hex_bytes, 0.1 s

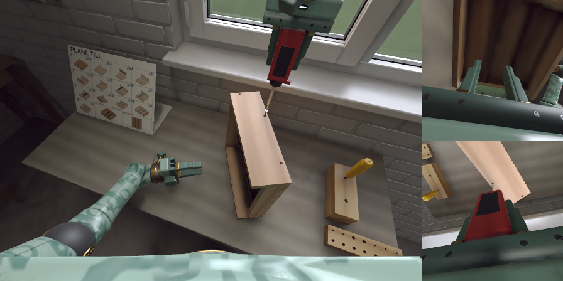R 149 236 368, 0 100 0, -95 0 33, 42. L -44 602 304, 99 -1 12, -1 -100 -1, 38. Base. Head 0 55. Camera 704, 0 82 57, 100 0 0

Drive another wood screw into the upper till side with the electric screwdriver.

80280181F800800800B5A800800800800800800A6B800800800800800
